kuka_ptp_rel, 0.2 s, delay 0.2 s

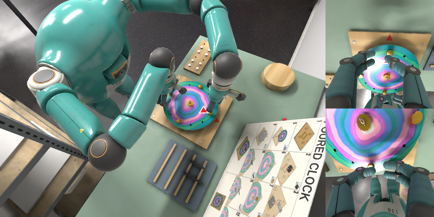R joints 115 47 -70 116 -83 92 11, 397 -21 911, 1 2 -100, -9 -100 -2, 15, tips 0 -17 130, 12 15 130, -12 16 130. L joints 120 36 -74 70 -84 95 -34, 573 15 931, 0 1 -100, -9 -100 -1, 21, tips 0 20 146, 12 -18 147, -12 -18 147. Torso joints 389. Base. Camera 605 -329 1594, -27 33 -90, 88 46 -10

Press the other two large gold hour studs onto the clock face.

R: PTP_REL {A1 -0.01, A2 -0.02, A3 0.02, A4 0.08, A5 0.00, A6 0.00, A7 0.10}
L: PTP_REL {A1 -0.02, A2 -0.12, A3 -0.02, A4 -0.15, A5 -0.04, A6 -0.02, A7 -0.05}
